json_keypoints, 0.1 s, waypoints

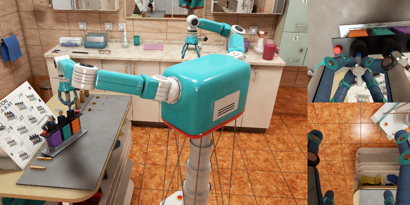R 391 -299 319, 0 0 -100, 0 100 0, 126, tips 0 -73 123, 72 0 123, 0 72 123, -72 0 123. L 460 523 214, -1 1 -100, -90 44 1, 15, tips 0 15 122, 15 0 122, 0 -14 123, -14 0 123. Base. Camera -766 980 868, 68 -57 -47, -64 -77 0
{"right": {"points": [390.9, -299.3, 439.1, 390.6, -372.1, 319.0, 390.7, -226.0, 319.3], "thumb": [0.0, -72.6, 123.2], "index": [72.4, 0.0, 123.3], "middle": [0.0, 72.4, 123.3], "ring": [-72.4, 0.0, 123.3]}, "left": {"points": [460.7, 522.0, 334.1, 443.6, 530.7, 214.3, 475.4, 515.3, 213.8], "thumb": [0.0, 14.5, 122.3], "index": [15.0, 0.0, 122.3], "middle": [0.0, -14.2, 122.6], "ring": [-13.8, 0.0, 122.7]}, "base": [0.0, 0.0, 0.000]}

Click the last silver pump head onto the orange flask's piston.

{"right": {"points": [390.9, -298.4, 438.5, 390.8, -371.4, 318.5, 390.8, -225.3, 318.5], "index": [72.3, 0.0, 123.3], "ring": [-72.3, 0.0, 123.3]}, "left": {"points": [460.3, 522.6, 326.1, 450.2, 527.3, 206.1, 468.9, 518.6, 206.0], "thumb": [0.0, -1.1, 113.4], "index": [-9.1, 2.0, 107.3], "middle": [0.0, 9.0, 107.5], "ring": [10.3, 2.0, 107.7]}, "base": [-0.3, 0.0, 0.000]}
